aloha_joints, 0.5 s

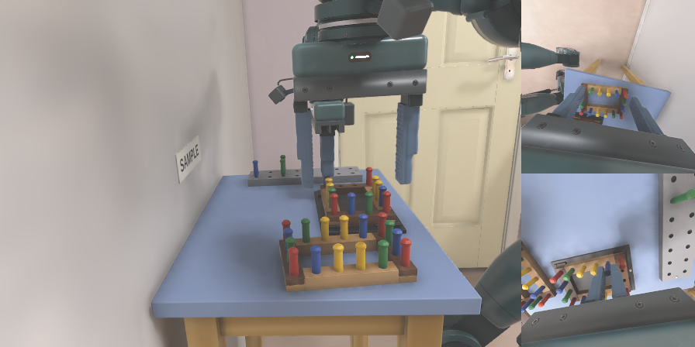R joints 102 36 -117 114 -89 68 -105, 398 -132 808, 0 0 -100, 0 -100 0, 11. L joints 103 46 -102 117 -83 84 -21, 399 168 891, 0 1 -100, 100 0 0, 80. Torso joints 305. Base. Camera 456 524 1001, 9 -95 -29, -99 -7 -7
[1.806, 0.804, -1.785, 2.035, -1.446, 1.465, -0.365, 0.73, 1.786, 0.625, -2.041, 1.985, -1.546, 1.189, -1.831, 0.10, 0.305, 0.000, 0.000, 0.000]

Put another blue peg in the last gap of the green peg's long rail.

[1.806, 0.803, -1.785, 2.033, -1.445, 1.465, -0.365, 0.73, 1.762, 0.621, -2.053, 1.975, -1.571, 1.173, -1.829, 0.00, 0.305, 0.000, 0.000, 0.000]
